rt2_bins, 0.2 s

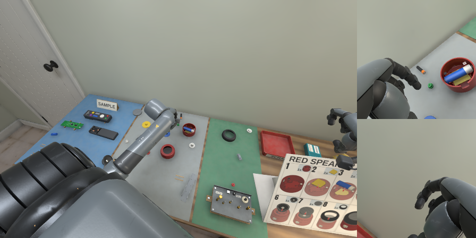R 591 -180 1164, 49 0 -87, 82 34 46, 26, tips 17 17 108, 27 75 109, 6 44 74, -13 40 67. L 503 367 917, -1 -2 -100, -95 -31 2, 40, tips 17 -8 123, 27 -84 125, 6 -44 74, -13 -40 66. Base. Camera 114 45 1515, 55 38 -74, 57 -82 0

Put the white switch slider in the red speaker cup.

0 128 128 128 128 128 128 185 128 128 128 128 128 128 128 128 128 128 128 128 97 155 128 128 127 115 147 128 128 128 128 128 128 128 128 128 128 128 128 128 128 128
